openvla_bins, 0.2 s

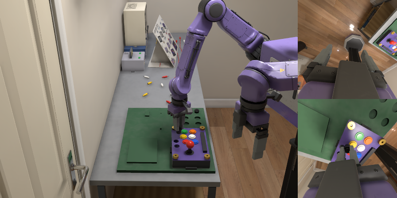R 136 125 1530, 2 87 50, 83 -29 47, 17. L 281 129 966, 2 87 49, -32 -46 83, 94. Base. Camera 982, -2 -87 -49

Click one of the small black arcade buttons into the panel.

124 146 112 128 122 122 0 128 128 128 128 128 128 255 128 128 128
